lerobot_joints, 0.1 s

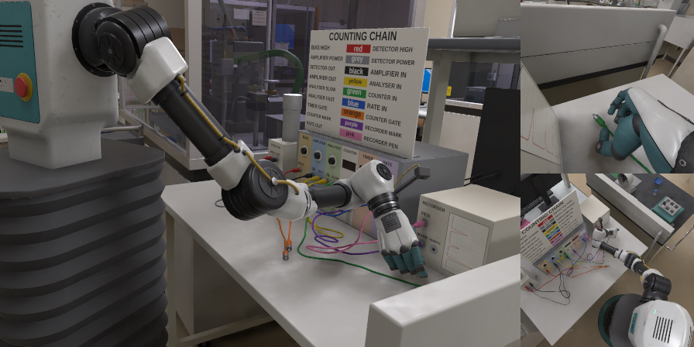R joints 18 33 62 -13 -100 155, 342 -646 837, 17 -50 -85, -94 -33 0, 16, tips 17 25 106, 17 68 108, 6 44 74, -10 40 66, -21 39 59. Torso joints 380. Base. Camera -536 -775 1266, 82 50 -27, 52 -85 3
{"j1.pos": 18.2, "j2.pos": 33.1, "j3.pos": 61.8, "j4.pos": -12.7, "j5.pos": -100.3, "j6.pos": 155.4, "grip.pos": 17, "thumb_x.pos": 17.2, "thumb_y.pos": 24.8, "thumb_z.pos": 106.3, "index_x.pos": 17.3, "index_y.pos": 68.3, "index_z.pos": 107.9, "middle_x.pos": 6.2, "middle_y.pos": 43.5, "middle_z.pos": 74.0, "ring_x.pos": -10.2, "ring_y.pos": 40.0, "ring_z.pos": 65.8, "little_x.pos": -21.3, "little_y.pos": 38.7, "little_z.pos": 59.3, "t1.pos": 380.2, "forward.pos": 0.0, "left.pos": 0.0, "turn_left.pos": 0.0}

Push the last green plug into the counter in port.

{"j1.pos": 19.1, "j2.pos": 33.5, "j3.pos": 59.3, "j4.pos": -12.7, "j5.pos": -98.4, "j6.pos": 155.1, "grip.pos": 18, "thumb_x.pos": 17.2, "thumb_y.pos": 23.8, "thumb_z.pos": 106.3, "index_x.pos": 17.3, "index_y.pos": 69.3, "index_z.pos": 107.9, "middle_x.pos": 6.3, "middle_y.pos": 43.5, "middle_z.pos": 73.9, "ring_x.pos": -10.3, "ring_y.pos": 39.9, "ring_z.pos": 65.9, "little_x.pos": -20.9, "little_y.pos": 38.7, "little_z.pos": 59.4, "t1.pos": 380.2, "forward.pos": -0.1, "left.pos": 0.1, "turn_left.pos": 0.0}
